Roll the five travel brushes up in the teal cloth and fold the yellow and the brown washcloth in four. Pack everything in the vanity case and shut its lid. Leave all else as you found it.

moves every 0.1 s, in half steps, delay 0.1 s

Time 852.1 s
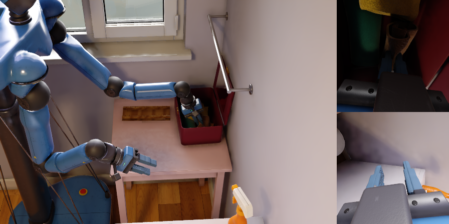C541 R485799518587549506549413503043e374815541 L537844630539592504591461511009e435793638

hold
hold
L500500500
L500500500501500502500
hold
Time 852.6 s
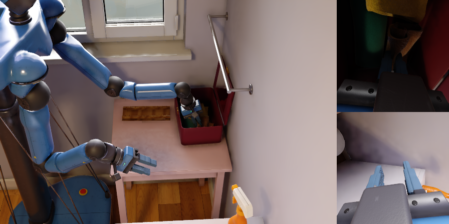C541 R485799518587549506549413503043e374815541 L536845630536593504593464511009e436793638

hold
L498500501
hold
L496500499
L487500499499500504500
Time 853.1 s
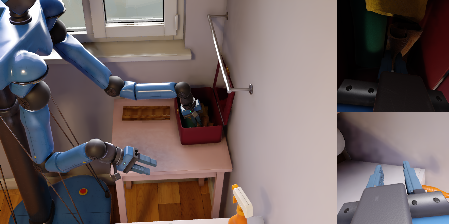C541 R485799518587549506549413503043e374815541 L536845630535593504593464511009e436793637

L481498499498500509506
L485498498498500509500
L489498499500500506510
L494500500501500502505
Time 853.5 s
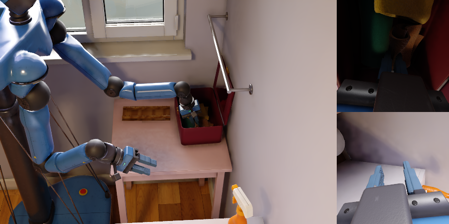C541 R485799518587549506549413503043e374815541 L533845629531595503594469511009e435793638

L498500499501500502505
hold
L498500501501500502511
L496500501
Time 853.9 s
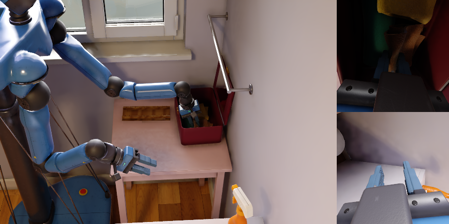C541 R485799518587549506549413503043e374815541 L532845629530595504595470511021e436793637

L491494498500500500506
L477484498499500498500
L468470498499500496500
L473458499500502492500
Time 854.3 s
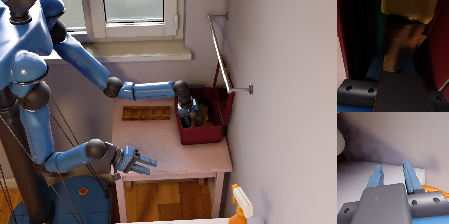C541 R485799518587549506549413503043e374815541 L530844629530595504595470511037e433795637

L483450498501502489500
L487450499503500487500
L489450499503498487500
L487452499501500487500
